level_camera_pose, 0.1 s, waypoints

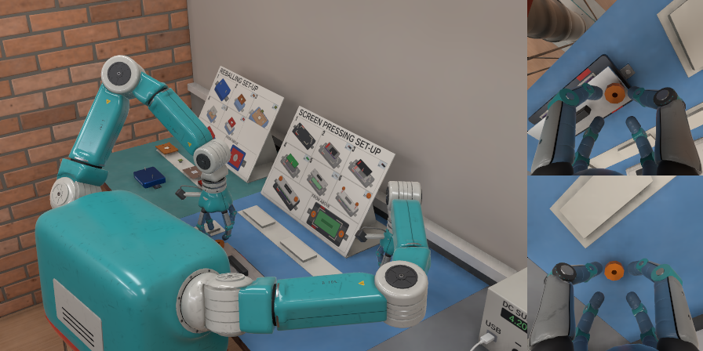R 290 879 1146, -1 100 0, 76 0 65, 46, tips 0 -30 123, 29 0 123, 0 30 123, -30 0 123. L -139 840 1290, 0 100 0, -63 0 78, 46, tips 0 30 123, 29 0 123, 0 -29 123, -29 0 123. Base. Camera 938, -1 47 88, 100 3 0
R573720536499600500576500565046t500500500i500500500m500500500r500500500 L465710572500600500437500578046t500500500i500500500m500500500r500500500 B500500500

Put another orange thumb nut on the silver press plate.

R573721536500600500576500565046r501500500 L465710573
